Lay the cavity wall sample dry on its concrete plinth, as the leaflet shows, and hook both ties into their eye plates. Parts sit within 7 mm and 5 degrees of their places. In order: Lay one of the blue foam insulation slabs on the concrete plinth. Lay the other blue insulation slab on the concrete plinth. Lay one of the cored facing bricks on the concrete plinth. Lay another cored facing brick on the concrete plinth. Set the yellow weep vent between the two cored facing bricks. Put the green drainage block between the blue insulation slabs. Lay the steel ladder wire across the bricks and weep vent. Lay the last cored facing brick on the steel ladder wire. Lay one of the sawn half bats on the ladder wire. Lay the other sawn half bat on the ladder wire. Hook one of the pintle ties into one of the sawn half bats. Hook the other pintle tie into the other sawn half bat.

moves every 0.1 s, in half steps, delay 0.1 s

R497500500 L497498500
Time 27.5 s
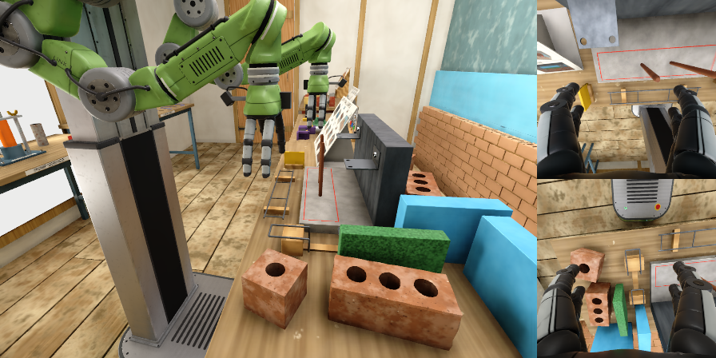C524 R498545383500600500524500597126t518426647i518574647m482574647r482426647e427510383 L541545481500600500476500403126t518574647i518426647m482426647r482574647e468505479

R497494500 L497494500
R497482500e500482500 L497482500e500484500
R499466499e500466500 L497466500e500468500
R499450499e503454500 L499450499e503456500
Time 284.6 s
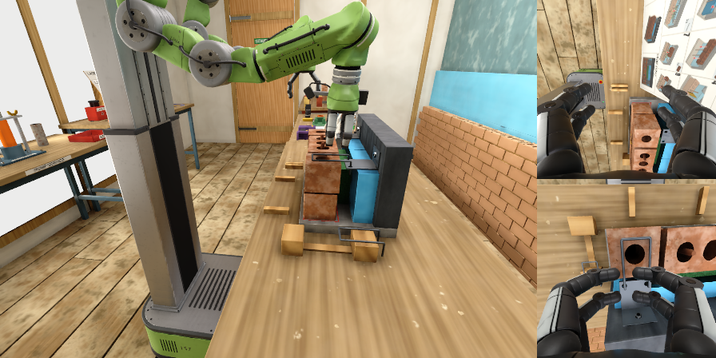C524 R541547410495599512518489598015t518485630i518515631m482515631r482485631e470498416 L538530550499600500599500483099t518557646i518443646m482444647r482557646e469494527

hold
hold
hold
R496484499 L491498513
R496470496 L486498528500498500500
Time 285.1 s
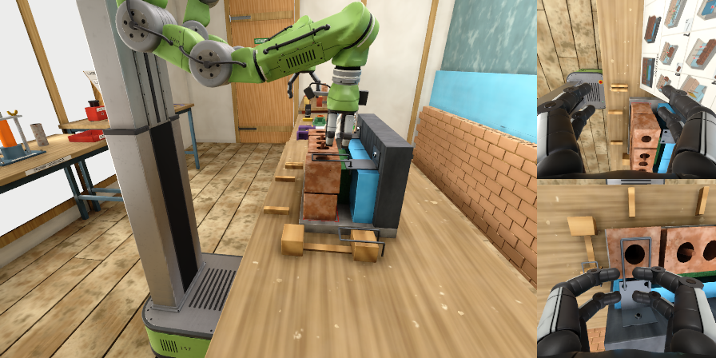C524 R542547410495599512518489598015t518485630i518515631m482515631r482485631e470498415 L538530550499600500599500483099t518557646i518443646m482444647r482557646e469494527

R492468490 L479496541
R489478485499500499500 L475496548500496500500
R485492475497500497500 L474496552501496499500
R480504468494498497500 L474496552501496499500
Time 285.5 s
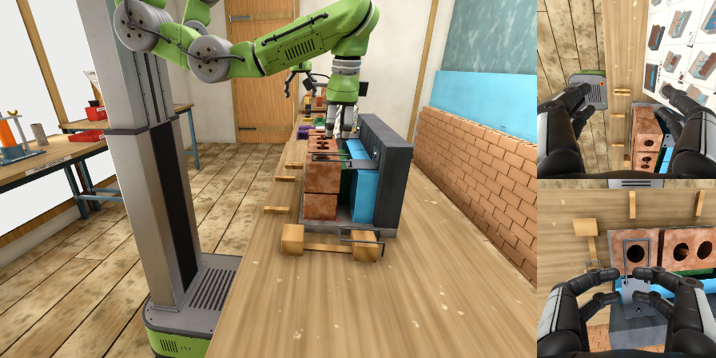C524 R540541408496599511518490598015t518485630i518515631m482515631r482485631e468496415 L534530559500600499599500486099t518557646i518443646m482444647r482557646e468494529

R475514459491498498500 L478496545
R472522453491498498500 L483498533501498501500
R474524460491498498500 L489498517
R479520473491498498500
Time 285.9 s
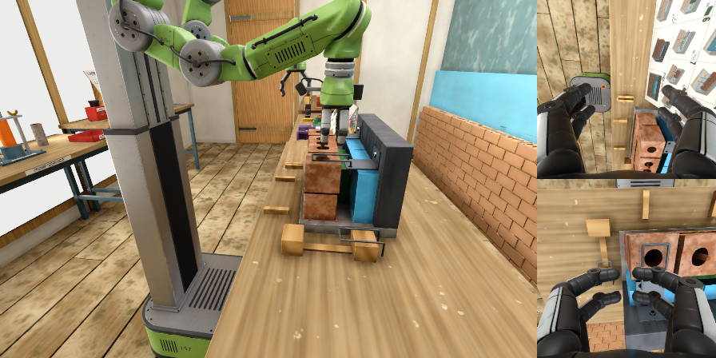C524 R536544400497600507517494598015t518485630i518515631m482515631r482485631e464498414 L530530567500600500599500487099t518557646i518443646m482444647r482557646e468494531

R487512485
R494504495
hold
hold
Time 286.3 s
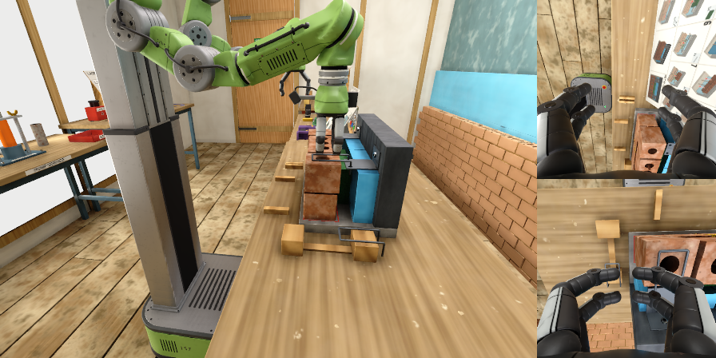C524 R533547396498600503516497599015t518485630i518515631m482515631r482485631e461500414 L530529568500600500599500487099t518557646i518443646m482444647r482557646e468494531

hold
R497498500499500499500 B503498500
B513493500
B526485500
B537479501
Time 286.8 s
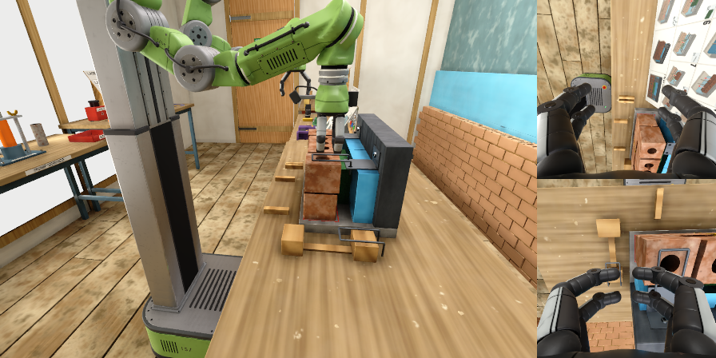C524 R534547396499600502516498599015t518485630i518515631m482515631r482485631e463500413 L530529567500600500599500487099t518557646i518443646m482444647r482557646e470494530

B542476501
B542477501
B535480500
B523487500
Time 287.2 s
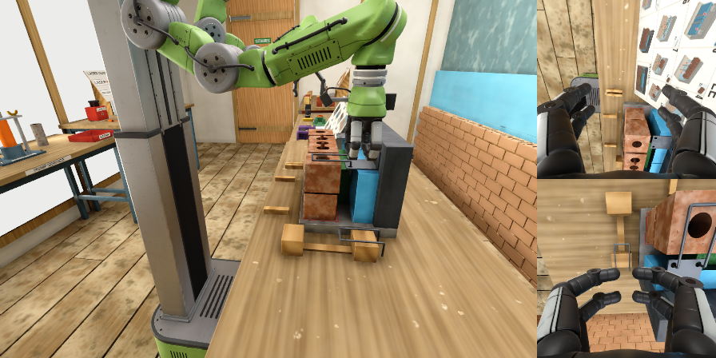C524 R551548383499600503516498599015t518485630i518515631m482515631r482485631e478500401 L547530554499600501599501488099t518557646i518443646m482444647r482557646e484494518

hold
hold
hold
hold
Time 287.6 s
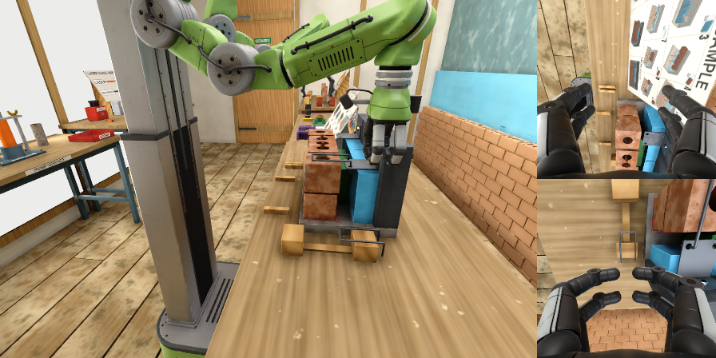C524 R556547379499600503516498599015t518485630i518515631m482515631r482485631e482501397 L551529550499600501599501488099t518557646i518443646m482444647r482557646e489494514

hold
hold
hold
hold
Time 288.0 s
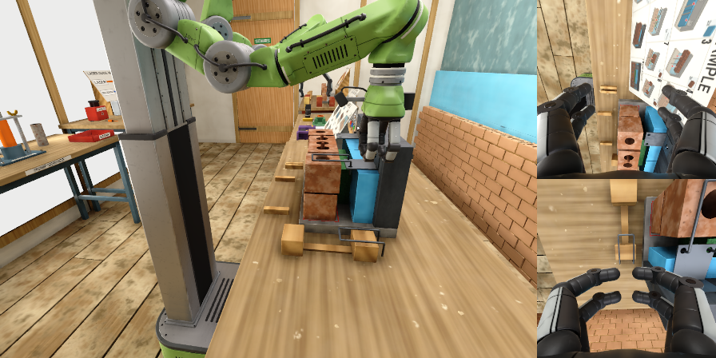C524 R556548379498600502516498599015t518485630i518515631m482515631r482485631e483500397 L551530551499600500599501488099t518557646i518443646m482444647r482557646e489494514

hold
hold
R494498500
R492512490
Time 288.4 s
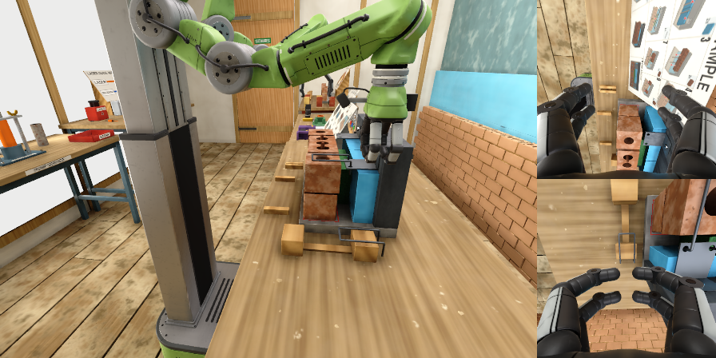C524 R555547379499600502516498599015t518485630i518515631m482515631r482485631e483500397 L551529551500600500599500488099t518557646i518443646m482444647r482557646e489494514

R486528479501498499500
R482542473
R480552474499500499500
R487566485497502497500
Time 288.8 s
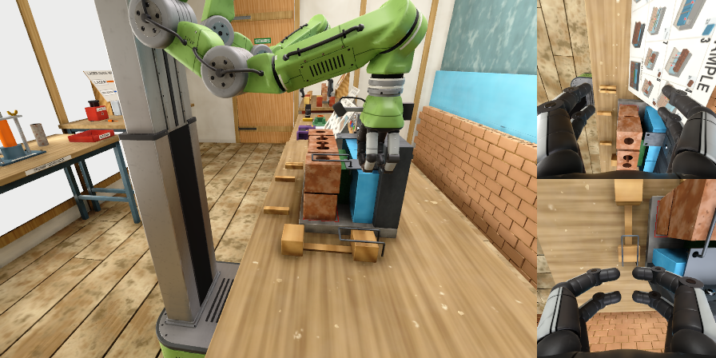C524 R553554375499600503515497599015t518485630i518515631m482515631r482485631e480504396 L551530551499600500599501488099t518557646i518443646m482444647r482557646e489494514

R494578495497504497500
R502588504
R508594510499500499500e503530503
R508590510
